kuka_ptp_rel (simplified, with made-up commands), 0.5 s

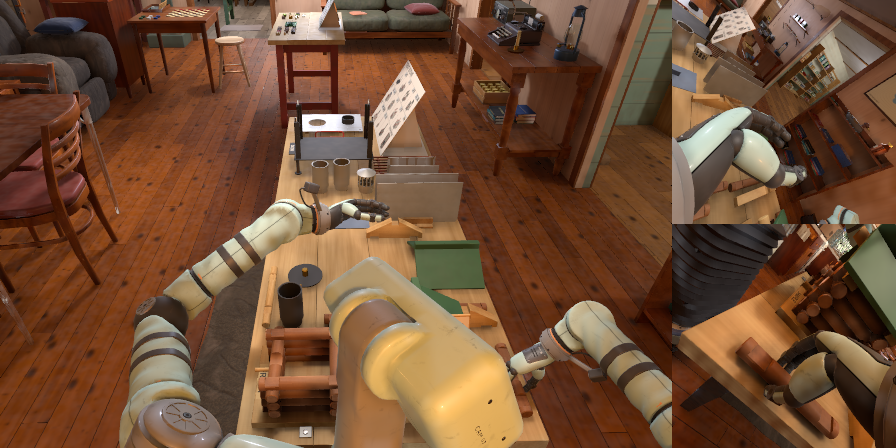R joints 64 58 -47 77 140 -98 -52, 545 -235 15, -1 0 -100, -29 96 0, 25, tips 13 21 104, 18 59 105, 4 58 105. L joints 70 55 -32 89 109 -39 87, 663 90 313, 0 -100 0, -97 0 26, 38, tips 13 -14 104, 18 -65 105, 4 -65 105. Torso joints 150. Base. Camera -110 -33 836, 79 22 -58, 27 -96 0

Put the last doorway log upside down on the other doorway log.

R: PTP_REL {A1 0.08, A2 0.11, A3 0.00, A4 0.28, A5 0.04, A6 0.02, A7 0.24}
R: GRIP(4.6)
R: SET_thumb({thumb_x 1.6, thumb_y 21.6, thumb_z -7.4})
R: SET_index({index_x -0.9, index_y -14.4, index_z -4.0})
R: SET_middle({middle_x -0.3, middle_y -6.9, middle_z -2.3})
L: PTP_REL {A1 3.70, A2 -2.93, A3 -4.81, A4 0.57, A5 -9.37, A6 3.66, A7 8.23}
L: GRIP(37.9)
